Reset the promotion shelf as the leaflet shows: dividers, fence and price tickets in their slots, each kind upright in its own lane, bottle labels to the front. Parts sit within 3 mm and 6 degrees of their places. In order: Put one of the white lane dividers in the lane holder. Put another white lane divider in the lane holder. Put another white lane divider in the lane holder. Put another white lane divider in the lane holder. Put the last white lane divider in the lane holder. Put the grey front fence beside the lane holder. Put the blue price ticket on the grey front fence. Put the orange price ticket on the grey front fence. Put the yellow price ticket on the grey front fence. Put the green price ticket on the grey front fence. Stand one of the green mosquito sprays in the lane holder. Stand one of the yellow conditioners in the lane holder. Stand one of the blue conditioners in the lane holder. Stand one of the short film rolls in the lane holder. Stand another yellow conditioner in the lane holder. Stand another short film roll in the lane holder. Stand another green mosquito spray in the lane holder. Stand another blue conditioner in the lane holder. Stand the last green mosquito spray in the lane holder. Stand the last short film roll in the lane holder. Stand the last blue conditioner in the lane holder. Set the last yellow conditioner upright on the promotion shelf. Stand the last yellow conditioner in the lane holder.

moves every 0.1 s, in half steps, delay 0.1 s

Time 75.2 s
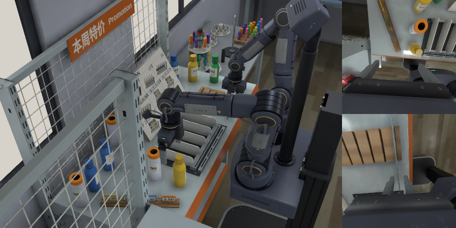C540 R566803633501600500590499457027e612683620 L490752495500600500543500590110e563682470

R497548501
R497554501
R500544500
R503526499
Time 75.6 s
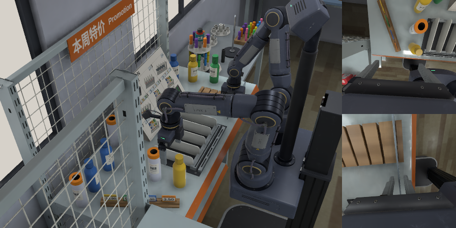C540 R565812634501600500591500458027e603685624 L490752495500600500543500590110e563682470

hold
hold
R502498501499500502474
hold
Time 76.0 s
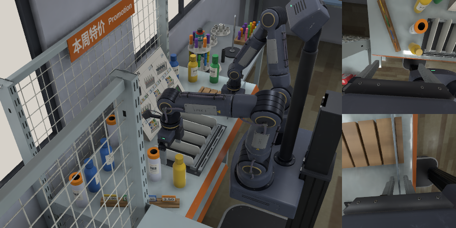C540 R565815633500600500591500458027e599686626 L490752495500600500543500590110e563682470

hold
hold
hold
hold
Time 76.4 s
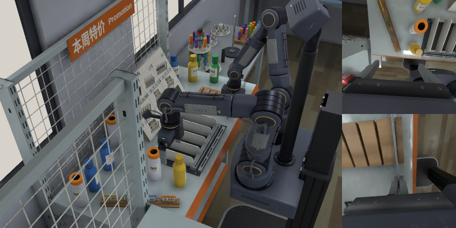C540 R565815634500600500591500458004e599686626 L490752495500600500543500590110e563682470

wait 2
R501470498 L494504498500500500460
R500442494 L486514496500498500460
R495432470 L478538495500490500460
R489438443 L469566496500484500500
